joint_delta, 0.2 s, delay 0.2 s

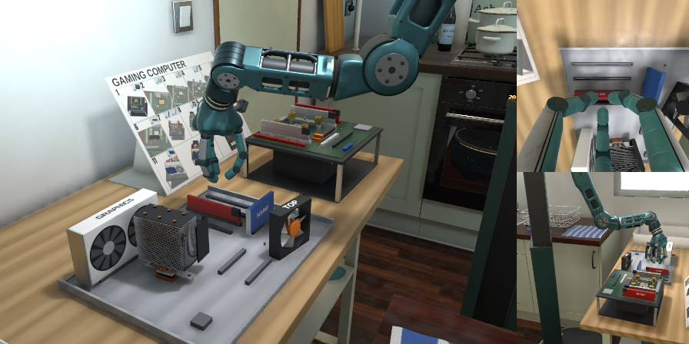R joints 5 17 80 -34 -74 -121, 507 -101 104, 0 -1 -100, -48 88 0, 21, tips 0 -19 153, 16 9 152, -16 9 153. Torso joints 824. Base. Camera 434 757 488, -1 -91 -41, -100 1 0

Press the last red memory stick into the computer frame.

R474521453490509539501t500499500i500500501m500500500 B500500500
